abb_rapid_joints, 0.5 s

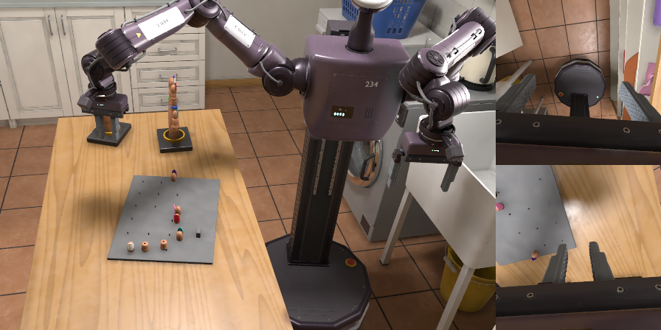R joints 5 132 -37 75 -74 48 76, 269 -689 1097, 0 0 -100, -18 -98 0, 28. L joints 143 0 -134 68 -77 64 143, 538 61 1184, 0 0 -100, 0 -100 0, 110. Torso joints 705. Base. Camera 1379 -353 1829, -81 3 -59, 0 100 6
T_ROB_R: MoveAbsJ [4.9,131.9,-37.1,74.7,-73.6,47.8,76.2], vmax, fine, tool0;
T_ROB_R: g_MoveTo 27.8;
T_ROB_L: MoveAbsJ [142.9,-0.4,-134.3,68.0,-77.3,63.9,143.5], vmax, fine, tool0;
T_ROB_L: g_MoveTo 110.0;
Set_torso [705.2];
Set_base [0.0,0.0,0.0];

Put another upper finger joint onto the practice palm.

T_ROB_R: MoveAbsJ [-6.0,126.7,-19.2,80.9,-69.8,40.1,94.3], vmax, fine, tool0;
T_ROB_L: MoveAbsJ [143.0,-0.4,-134.3,68.1,-77.3,63.9,143.5], vmax, fine, tool0;
Set_base [-0.1,0.0,0.0];
